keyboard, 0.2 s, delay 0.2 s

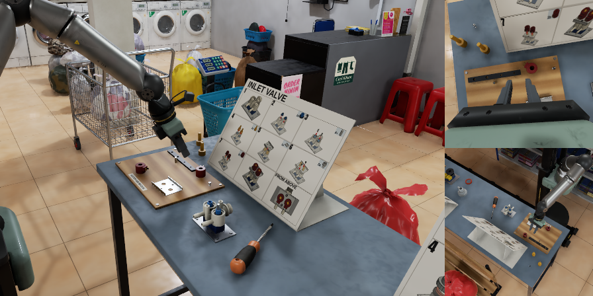R -103 505 1049, 36 91 20, 49 0 -87, 28. Base. Camera 582, 1 43 90, 100 -3 0

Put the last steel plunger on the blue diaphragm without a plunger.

> a9 f12 w23 q1
